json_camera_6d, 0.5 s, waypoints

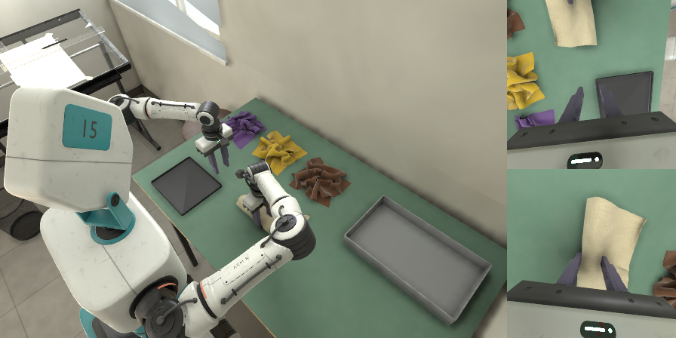R 38 177 1173, 8 65 76, 73 -56 40, 48. L -122 -9 1222, 8 64 76, -73 56 -40, 40. Base. Camera 1025, -7 -65 -76
{"right": {"position": [0.038, 0.177, 1.173], "rotation": [-0.680, -0.521, 0.516, 0.729, -0.558, 0.397], "gripper": 0.048}, "left": {"position": [-0.122, -0.009, 1.222], "rotation": [0.678, 0.527, -0.513, -0.731, 0.555, -0.396], "gripper": 0.040}, "base": [0.000, 0.000, 0.000]}

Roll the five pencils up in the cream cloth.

{"right": {"position": [0.038, 0.168, 1.162], "rotation": [-0.679, -0.521, 0.516, 0.729, -0.557, 0.397], "gripper": 0.044}, "left": {"position": [-0.122, -0.009, 1.222], "rotation": [0.678, 0.527, -0.513, -0.732, 0.555, -0.396], "gripper": 0.040}, "base": [0.000, 0.000, 0.000]}
